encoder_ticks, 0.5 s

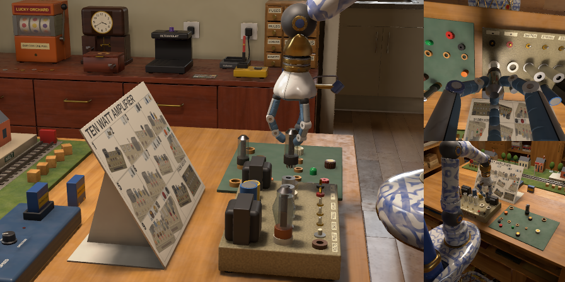R joints -1 6 5 119 -1 54 -59, 420 36 175, 1 0 -100, 41 91 0, 23, tips 0 -19 146, 16 10 146, -18 11 146. Torso joints 510. Base. Camera 341 1435 594, 17 -94 -30, -98 -18 0
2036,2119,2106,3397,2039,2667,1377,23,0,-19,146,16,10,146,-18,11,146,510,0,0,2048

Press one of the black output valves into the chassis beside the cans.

1972,2169,2146,3386,2023,2634,1484,8,0,6,132,-15,-8,123,13,-7,123,510,0,0,2048
